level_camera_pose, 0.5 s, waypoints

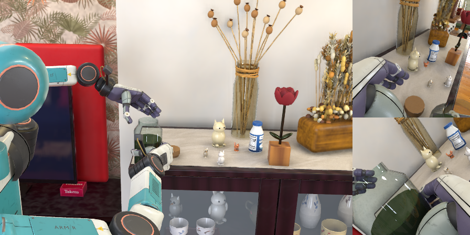R -77 517 1228, -50 21 84, 86 -1 51, 80, tips 15 0 123, 21 96 121, 4 93 123, -13 93 120, -28 91 104. L -94 434 1296, 51 70 -49, -69 0 -72, 93, tips 16 14 120, 21 -108 117, 4 -109 121, -13 -109 118, -28 -105 96. Camera 579, 1 32 95, 100 -2 0
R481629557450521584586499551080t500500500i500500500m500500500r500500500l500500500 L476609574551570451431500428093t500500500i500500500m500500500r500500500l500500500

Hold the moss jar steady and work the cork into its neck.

R481629557450521584586500551065t503548491i500480502m500485499r500494501 L489623587540579453424500435093t499501500m500500499l500501500
